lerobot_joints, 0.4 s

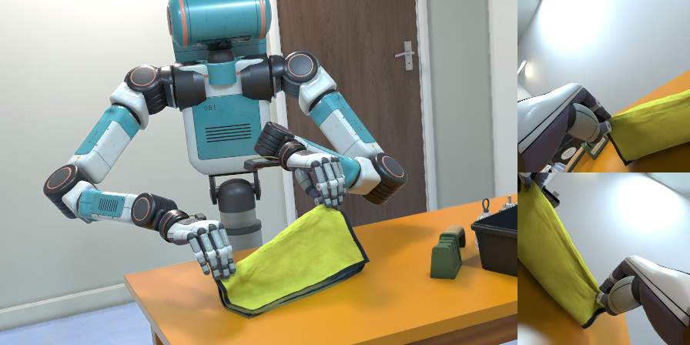R joints 52 34 -61 91 -152 17 -153, 659 -13 72, 48 39 -79, 61 50 62, 0, tips 16 44 121, 17 59 122, 3 53 125, -13 48 120, -28 51 106. L joints 37 31 -45 128 -25 -105 64, 540 192 148, 46 28 -84, -71 -44 -54, 0, tips 16 -41 122, 21 -55 121, 7 -53 124, -12 -48 119, -28 -50 106. Torso joints 314. Camera 1951 50 507, -98 1 -20, 3 99 -10
{"right_j1.pos": 52.3, "right_j2.pos": 34.4, "right_j3.pos": -61.1, "right_j4.pos": 91.2, "right_j5.pos": -151.6, "right_j6.pos": 17.5, "right_j7.pos": -152.9, "right_grip.pos": 0, "right_thumb_x.pos": 15.9, "right_thumb_y.pos": 43.5, "right_thumb_z.pos": 121.4, "right_index_x.pos": 16.7, "right_index_y.pos": 59.2, "right_index_z.pos": 121.7, "right_middle_x.pos": 3.3, "right_middle_y.pos": 52.9, "right_middle_z.pos": 125.3, "right_ring_x.pos": -12.8, "right_ring_y.pos": 48.4, "right_ring_z.pos": 119.7, "right_little_x.pos": -28.0, "right_little_y.pos": 50.7, "right_little_z.pos": 106.3, "left_j1.pos": 36.6, "left_j2.pos": 31.0, "left_j3.pos": -45.0, "left_j4.pos": 127.8, "left_j5.pos": -25.4, "left_j6.pos": -105.2, "left_j7.pos": 64.3, "left_grip.pos": 0, "left_thumb_x.pos": 16.1, "left_thumb_y.pos": -40.6, "left_thumb_z.pos": 122.4, "left_index_x.pos": 21.1, "left_index_y.pos": -55.2, "left_index_z.pos": 121.2, "left_middle_x.pos": 6.9, "left_middle_y.pos": -53.2, "left_middle_z.pos": 124.3, "left_ring_x.pos": -12.4, "left_ring_y.pos": -48.0, "left_ring_z.pos": 119.1, "left_little_x.pos": -27.9, "left_little_y.pos": -50.3, "left_little_z.pos": 106.1, "t1.pos": 314.1}

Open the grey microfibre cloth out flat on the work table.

{"right_j1.pos": 36.3, "right_j2.pos": 39.3, "right_j3.pos": -51.7, "right_j4.pos": 96.9, "right_j5.pos": -159.9, "right_j6.pos": 5.3, "right_j7.pos": -153.0, "right_grip.pos": 0, "right_thumb_x.pos": 22.3, "right_thumb_y.pos": 80.2, "right_thumb_z.pos": 96.0, "right_index_x.pos": 19.7, "right_index_y.pos": 38.7, "right_index_z.pos": 114.6, "right_middle_x.pos": 5.1, "right_middle_y.pos": 35.6, "right_middle_z.pos": 115.7, "right_ring_x.pos": -12.8, "right_ring_y.pos": 49.2, "right_ring_z.pos": 119.7, "right_little_x.pos": -27.9, "right_little_y.pos": 50.6, "right_little_z.pos": 106.3, "left_j1.pos": 22.6, "left_j2.pos": 26.6, "left_j3.pos": -49.6, "left_j4.pos": 132.7, "left_j5.pos": -44.5, "left_j6.pos": -101.3, "left_j7.pos": 63.7, "left_grip.pos": 0, "left_thumb_x.pos": 21.6, "left_thumb_y.pos": -80.5, "left_thumb_z.pos": 95.3, "left_index_x.pos": 19.6, "left_index_y.pos": -32.4, "left_index_z.pos": 111.3, "left_middle_x.pos": 4.7, "left_middle_y.pos": -38.0, "left_middle_z.pos": 116.2, "left_ring_x.pos": -12.4, "left_ring_y.pos": -48.1, "left_ring_z.pos": 119.1, "left_little_x.pos": -27.9, "left_little_y.pos": -50.3, "left_little_z.pos": 106.0, "t1.pos": 314.1}
